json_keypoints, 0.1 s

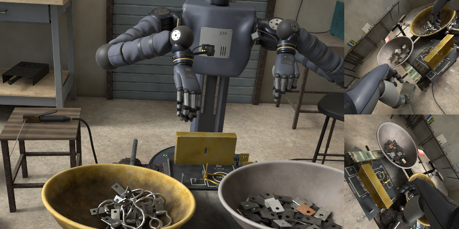R 562 -63 809, 0 -18 -98, 84 54 -10, 57, tips 16 14 125, 21 85 125, 4 87 125, -12 87 122, -27 88 109. L 425 221 839, 0 0 -100, -100 0 0, 20, tips 15 -21 124, 15 -68 125, 6 -43 75, -10 -40 66, -21 -39 60. Base. Camera 1660 26 1296, -90 -10 -42, -14 99 6
{"right": {"points": [561.5, -40.6, 926.8, 529.7, -83.5, 812.6, 594.5, -42.0, 805.1], "thumb": [15.6, 13.9, 124.8], "index": [20.9, 84.8, 125.5], "middle": [4.1, 87.4, 125.4], "ring": [-12.4, 87.1, 121.7], "little": [-27.4, 88.3, 109.5]}, "left": {"points": [424.6, 220.4, 959.4, 404.4, 220.5, 839.4, 444.6, 220.5, 839.4], "thumb": [15.1, -20.6, 124.5], "index": [15.2, -68.1, 125.5], "middle": [6.2, -43.4, 74.5], "ring": [-9.9, -40.2, 66.2], "little": [-21.5, -39.2, 59.7]}, "base": [0.0, 0.0, 0.000]}

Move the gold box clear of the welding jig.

{"right": {"points": [541.2, -12.7, 916.0, 519.7, -72.1, 805.7, 576.9, -12.3, 794.1], "thumb": [15.0, 7.5, 124.7], "index": [21.0, 86.1, 125.8], "middle": [4.1, 85.6, 125.4], "ring": [-12.5, 86.9, 121.7], "little": [-27.4, 89.3, 109.5]}, "left": {"points": [424.6, 220.4, 959.4, 406.6, 220.5, 839.4, 442.5, 220.5, 839.4], "thumb": [15.1, -21.5, 123.5], "index": [15.2, -64.1, 124.5], "middle": [6.5, -44.0, 74.9], "ring": [-10.1, -40.3, 66.7], "little": [-21.4, -38.7, 59.4]}}
